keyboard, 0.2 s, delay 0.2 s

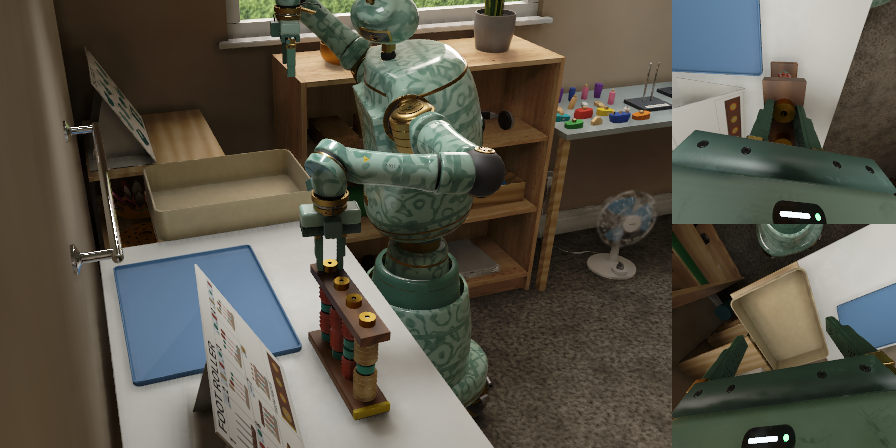R -119 522 1848, -1 100 0, 16 0 -99, 110. L -6 730 1207, 0 100 0, 99 0 17, 28. Base. Camera 933, 0 47 88, 100 -1 0

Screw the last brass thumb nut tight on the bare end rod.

L> s1 e21 x28
